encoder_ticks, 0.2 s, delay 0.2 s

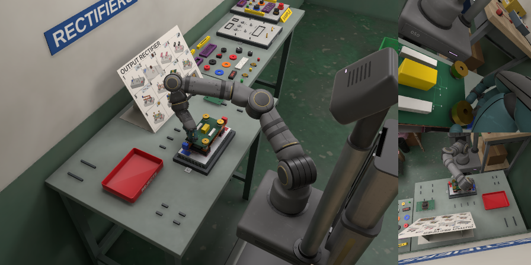R joints 42 65 84 64 -33 114 -116, 465 5 101, 2 0 -100, -84 54 -2, 20, tips 14 17 91, 14 62 92, 6 37 62. Torso joints 420. Base. Camera -10 775 1032, 35 -61 -71, -87 -49 0
2520,2792,3004,2779,1674,3341,726,20,14,17,91,14,62,92,6,37,62,420,0,0,2048

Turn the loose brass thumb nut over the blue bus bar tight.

2508,2785,2997,2772,1666,3354,701,21,13,16,91,13,63,92,6,37,62,420,0,0,2048
